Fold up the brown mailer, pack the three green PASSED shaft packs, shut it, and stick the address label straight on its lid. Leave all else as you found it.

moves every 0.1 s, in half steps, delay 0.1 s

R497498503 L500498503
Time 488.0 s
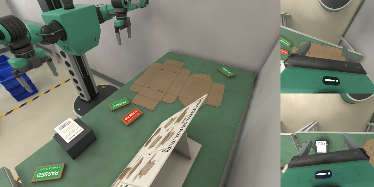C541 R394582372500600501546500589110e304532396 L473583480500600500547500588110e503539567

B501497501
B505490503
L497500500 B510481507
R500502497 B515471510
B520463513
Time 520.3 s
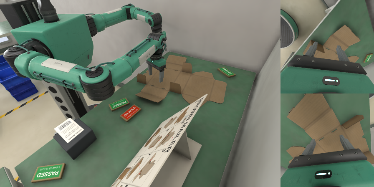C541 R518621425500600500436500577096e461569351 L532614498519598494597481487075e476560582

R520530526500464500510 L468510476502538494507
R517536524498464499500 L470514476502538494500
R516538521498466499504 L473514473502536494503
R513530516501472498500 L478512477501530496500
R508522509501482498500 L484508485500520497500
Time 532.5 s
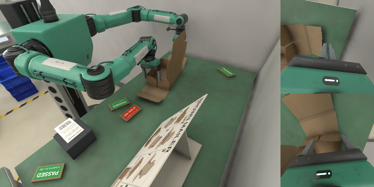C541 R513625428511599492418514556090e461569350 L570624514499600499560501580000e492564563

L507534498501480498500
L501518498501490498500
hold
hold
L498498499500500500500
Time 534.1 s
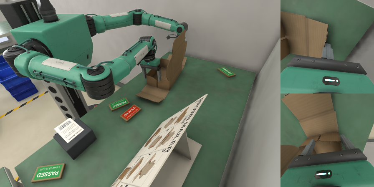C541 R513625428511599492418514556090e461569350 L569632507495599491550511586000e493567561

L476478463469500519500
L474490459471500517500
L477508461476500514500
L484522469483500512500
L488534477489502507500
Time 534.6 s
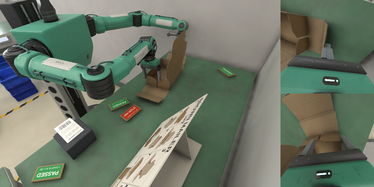C541 R513625428511599492418514556090e461569350 L564629499482593467547538580000e493571561

L486542479493502505500
L485532475
L481516472
L478500467e501494498
L478484464
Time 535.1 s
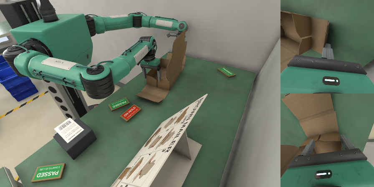C541 R513625428511599492418514556090e461569350 L563629497479590461545544578000e493573561

L481462469
L481458469500500500510
L479462465500500500509
L477470461500500500529
L476480460
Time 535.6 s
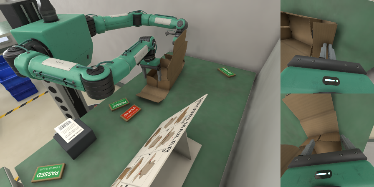C541 R513625427512599492418514556091e461569350 L558622488478590462545544578008e493569561

L476488460500500500523
L478496464503500500500e505494491
L481500466504500498504e505494491
L482504468506500492500e502496494
L486508470509498486500e505492494
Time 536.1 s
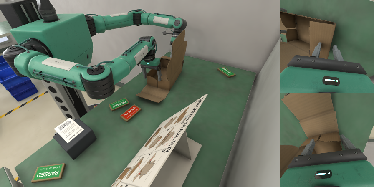C541 R513625428512599492418514556090e461569350 L552619479479591463546542578041e494567560

L489512473511496480500
L495516478513494474496
L501516483512494469500
L504520485509494464492
L508522491507494462500
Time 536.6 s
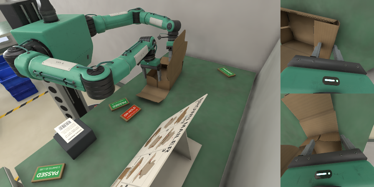C541 R513625428512599492418514556091e461569350 L550621473499596473549524584041e493565561

L511522493505496463481
L514524499503496461500
L519530502502496463475
L524538502501498467500
L533544501500496472472
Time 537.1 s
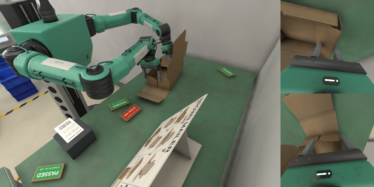C541 R513625427512599492418514556091e461569350 L551623472531592474551507585038e490565566

L540554499502494478500
L540566499507494488490
L538576500511496493490e517520473
R507516498503500505505 L532584502511496496490e516520474
R510508498500500500500 L510508498500500503500
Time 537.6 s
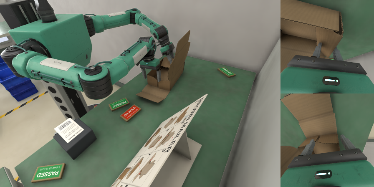C541 R512625427511599493418514556091e461570350 L554623470541586469553505585037e489567568

R514506496
hold
R498506496502500504500
L500510500505500497490
hold
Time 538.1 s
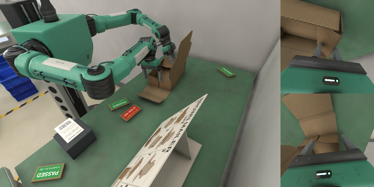C541 R514625427512599492418515556095e461569350 L555623470539586467553509584036e489567568

L498498499500500500500
hold
hold
hold
L498498499500500500500
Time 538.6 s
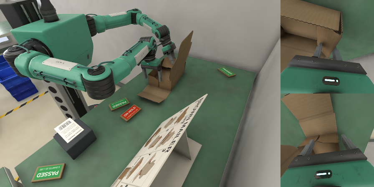C541 R514625427512599492418515556095e461569350 L555623470539586466553510584034e488567569

hold
hold
hold
hold
R498508499502500504495 L498500499501500498510
R501508498503502505500
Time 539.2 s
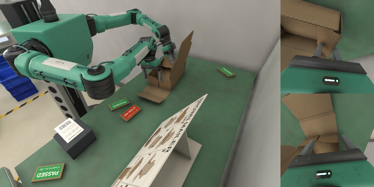C541 R514625427512599492418515556095e461569350 L555623470538586465553511584034e488567569

R500512500503504505495 L496500499507500498500
R501512498503504505500 L496502502516500493500
R501512498503504505500 L499504502519500490500
L500508497515500491491
L501510496508498496500
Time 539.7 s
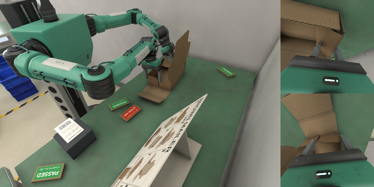C541 R514625427511599492420513558087e461569351 L555623470543586473553500585044e489566567

L502514494
L505518494503500500500
L508524493
L509528492
L510532490503500500489
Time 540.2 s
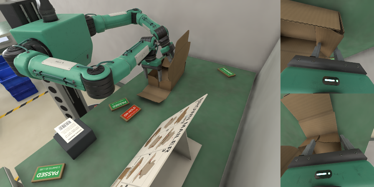C541 R514625427511599492420514558087e461569351 L555623470544586475553498585042e490566566

R503502497500500500500 L503502497500500500500
hold
hold
hold
hold
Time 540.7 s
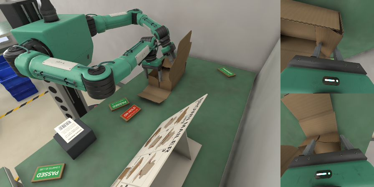C541 R515625427512599492420514558086e461569350 L555623469543586472553501585039e490567566

hold
hold
hold
hold
hold
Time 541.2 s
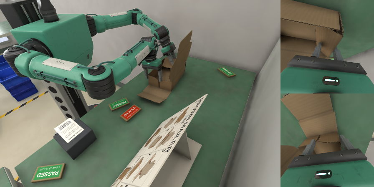C541 R515625427512599492420514558086e461569350 L555623469543586473553501585039e490567567

hold
hold
hold
hold
hold
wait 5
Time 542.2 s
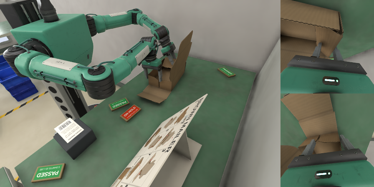C541 R515625427512599492420514558086e461569350 L555623469543586473553500585038e490567567

hold
hold
hold
hold
hold
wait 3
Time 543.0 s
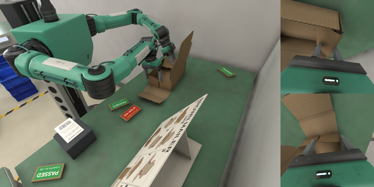C541 R515625427512599492420515558086e461569350 L555623469543586473553501585038e490567567

hold
hold
hold
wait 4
L496502499504500498504
hold
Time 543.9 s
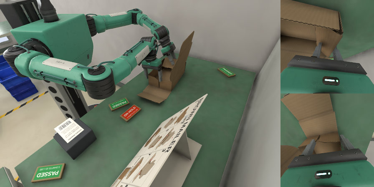C541 R515625427512599492420515558086e461569350 L555623469543586473553500585037e490567567

hold
L498502499
hold
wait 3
R501500498 L497498497506500499510
R503496497 L495494496507500498513
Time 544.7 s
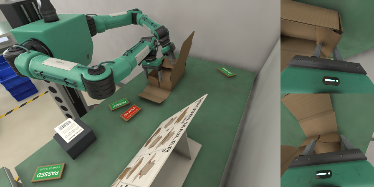C541 R515625427512599492420515558086e461569350 L555623469543586473553501585038e490567567

L494488498
L494488498504500501492
L494490498
L495494496501500498495
L495496496
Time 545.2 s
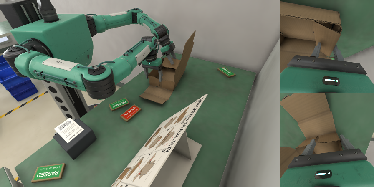C541 R515625427511599492420514558086e461569350 L554621468543587476553498585038e490566566

hold
L495498496
hold
hold
L496498499
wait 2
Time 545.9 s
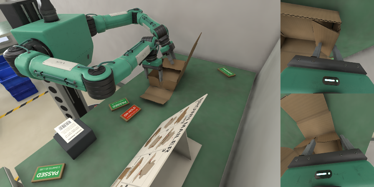C541 R515625427511599492420514558086e461569351 L554621468543587476553498585038e490566565

R497498500
R497496500 L494498501
hold
L497496500
hold
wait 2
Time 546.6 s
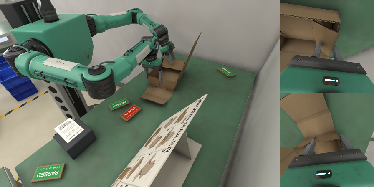C541 R515624427511599492420514559086e461569351 L553621468543587476553498585038e490566566

L498500499500498500500
L501504498
L503508497500496500500
L504510495500496500500
L504514495500496500500
L507516495
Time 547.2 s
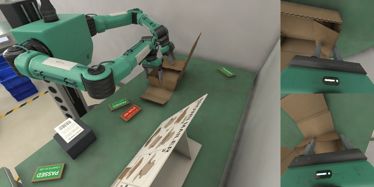C541 R515624427511599492420514559086e461569351 L554622468544587476550498586038e491566565

L508518496
L508522496501498498500
L509524495501496498500
L500500500500500500500
L497498503502502501500
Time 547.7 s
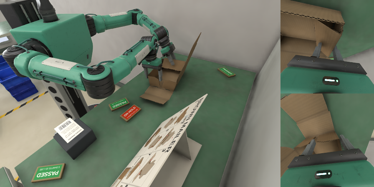C541 R515624427511599492420514559086e461569351 L555623468545586476549499587039e491567564

hold
hold
hold
hold
R498488499502498501500 L490494502
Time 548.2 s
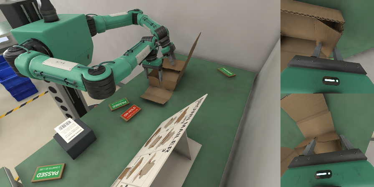C541 R515624427511599492420514559086e461569351 L555623468544587476549500587039e491567565

R500476497502496504515 L486488504
R508474491502496504500 L489486504501500498500
R513482487503496503521 L494492501
R513500487
R509512492500500500486
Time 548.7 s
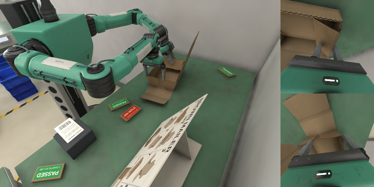C541 R517620425509599494418510556108e461567350 L553621469544587476549499587038e490566566

R503518500
R499518504500500500478
R499516504
R499514502
R497510500
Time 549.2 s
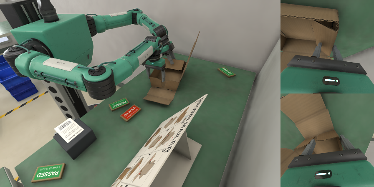C541 R518624426508600494418510556087e461569351 L553621469544587476549499587038e490566566

hold
hold
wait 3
L500496497
hold
hold
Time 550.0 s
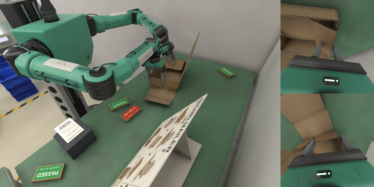C541 R518626426508599494418510556087e462570351 L553621468544587476549499587038e490566566

hold
R497486497
R496474499
R494462501
R493458502
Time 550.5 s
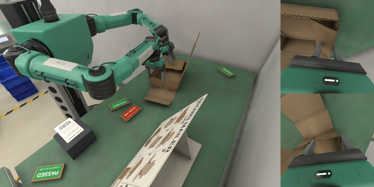C541 R518623426508599494418510556087e462569351 L554621468544587476549499587038e490566566

R493460502
R496468499
R506482492502494501500e502486501
R521494484503488505500
R535500472504482508500
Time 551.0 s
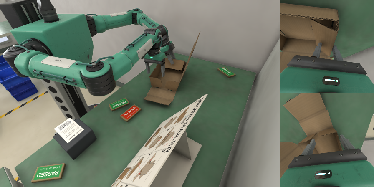C541 R518615426508600495417510555087e462564351 L553621468544587476549499587038e490566566

R541502466505478509500
R537500471505480509500
R526500477505484507500
R512506489
R502514494
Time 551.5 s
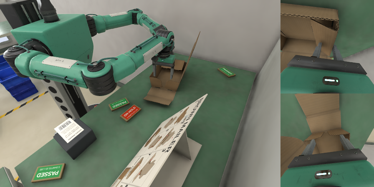C541 R528616419500600500408500540087e462566352 L554621468544587476549499587038e490566566

R498518499
R498518499500500500493
R497512500
R497510500500500500487
R497514500
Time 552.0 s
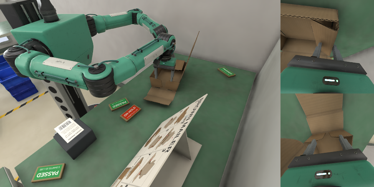C541 R529619418500600500408500539070e462568352 L553621468544587476549499587038e490566566

R497514500500500500492
R497518500
R499516502
hold
hold
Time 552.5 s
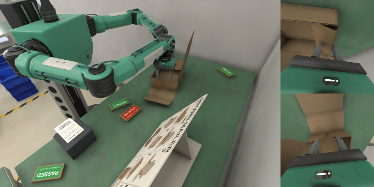C541 R529620418500600500408500539059e462568353 L553621468544587476549499587038e490566566

hold
R498518499500500500492 L497500497500496500500
L497500497500492500500
R497516500500500500497 L496498499500490500500
L496498499500490500500
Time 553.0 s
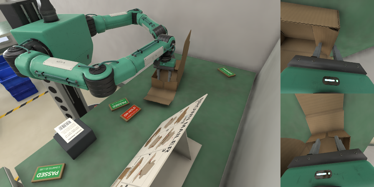C541 R529621419500600500408500539046e462569353 L553621469545587479545499590037e491567565

R497516500 L497500497500492500500
L501506496
L504510495
L505510497
L505512497
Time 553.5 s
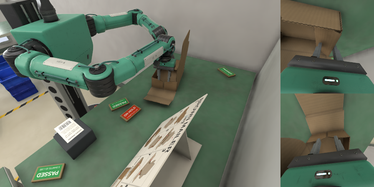C541 R529621419500600500408501539046e462569353 L553622468546586480541499591038e491567564

L505512497
L504510495
L504510495
L505510497
L505512497
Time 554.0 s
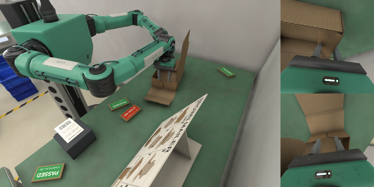C541 R529621419500600500408501539046e462569353 L555625468546586480541499591038e492568563

L505510497500500500497
L505510497500500500506
L505510497
L505512497
L505510497
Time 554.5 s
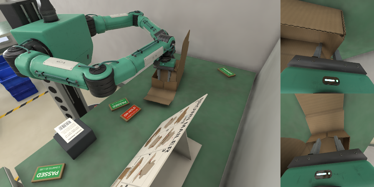C541 R529621419500600500408500539046e462569353 L556628468546587480541499591034e492570562

L505510497500500500490e506498489
L506510499
L505514497
L508518496
L510520498
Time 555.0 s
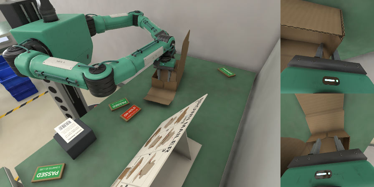C541 R529621419501600500408501539046e462569353 L558629468546586480541499591026e493570562

L510518498
L510518500502500501490
L510516503502500501488
L507516501
L510516500
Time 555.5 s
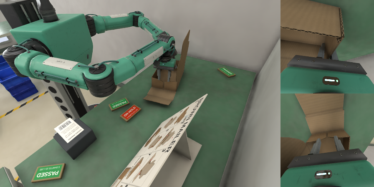C541 R529621419501600500408501539046e462569353 L559631469545587480541499591016e493570561

L510516503
hold
L505508504501500498497
L503504503501500498508
hold
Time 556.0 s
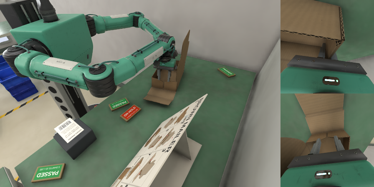C541 R529621419501600500408501539046e462569353 L560633469545587480542499591013e493571561

hold
hold
hold
R498500499500500500500 L498498499500500500500
hold
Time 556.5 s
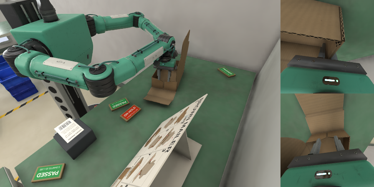C541 R529621419500600500408500539046e462569353 L560634469545587480542500591013e493571561

hold
hold
hold
L503500503501500498490
L505502504
L503502503498498499497
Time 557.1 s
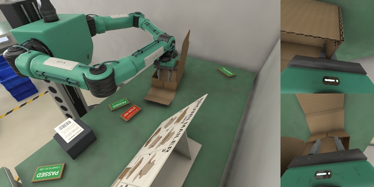C541 R529621419500600500408500539047e462569353 L561634469545587480542499591009e493571561

hold
L502506501
R498498499 L502512501
R493482499 L499518502
R487466497500502500496 L499526502
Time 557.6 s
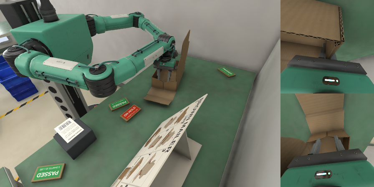C541 R529621419500600500408500539047e462569353 L561634469546587480541500591009e493572561

R479460488500512500500 L497532503
R471468479500524500494 L497538503500500500500
R467482471502532501500 L496544505
R468494466502536501496 L495550503
R472500465500538500500
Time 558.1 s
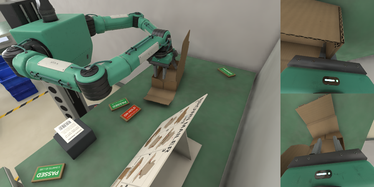C541 R521613414501600500417500555036e460566346 L561634469546586479541499591009e493572561

R473502463499538502497e479496462
R476504463500536503500
R479504462502536501492
R480504461500538500500
R482504459500538500497
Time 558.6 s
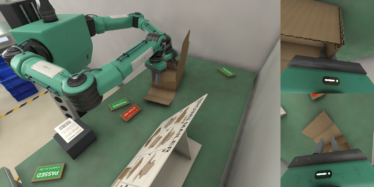C541 R515614404501600500441500581025e453566336 L561634469546586480541499591009e493573561

R484506459500536500500
R488510457500536500496
R491510457499538502500
R494512457500538503496
R494514459502536501500
